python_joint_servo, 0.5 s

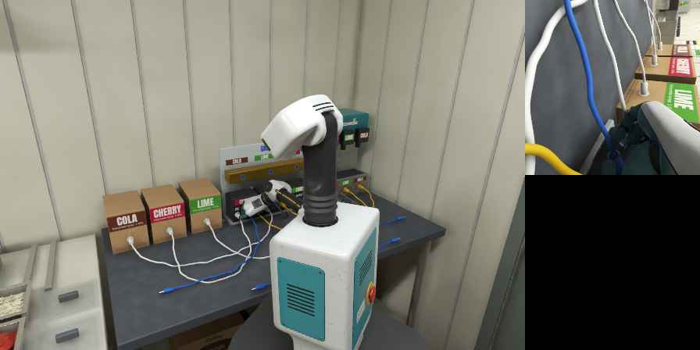R joints 29 50 71 73 -58 -100, 580 -575 44, 59 -40 -70, 48 87 -10, 13, tips 17 27 107, 18 67 106, 7 43 74, -10 40 66, -21 39 59. Torso joints 298. Base. Camera -196 543 753, 50 -79 -35, -85 -53 0
arm.servo_j([0.513, 0.877, 1.241, 1.272, -1.005, -1.739])
arm.gripper.move(0.013)
arm.move_thumb(0.017, 0.027, 0.107)
arm.move_index(0.018, 0.067, 0.106)
arm.move_middle(0.007, 0.043, 0.074)
arm.move_ring(-0.010, 0.040, 0.066)
arm.move_little(-0.021, 0.039, 0.059)
torso.move(0.298)
base.move(0.000, 0.000, 0.000)

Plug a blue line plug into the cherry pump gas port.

arm.servo_j([0.330, 1.052, 1.532, 1.452, -0.990, -1.620])
arm.move_thumb(0.017, 0.028, 0.107)
arm.move_index(0.017, 0.067, 0.108)
arm.move_middle(0.007, 0.044, 0.074)
